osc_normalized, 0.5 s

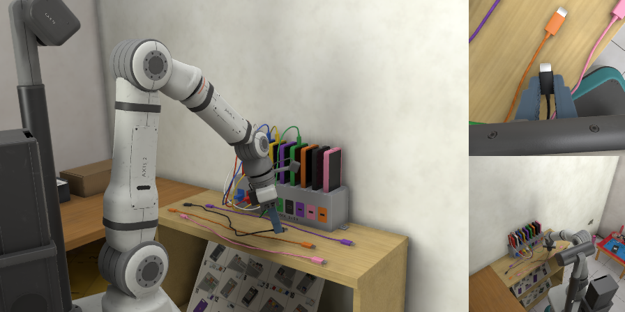R 458 71 52, 24 -12 -96, -47 -88 0, 15. Camera -184 -921 532, 45 86 -24, 88 -47 -4

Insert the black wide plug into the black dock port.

[0.074, 0.223, 0.024, 0.008, 0.004, 0.573, 1.00]
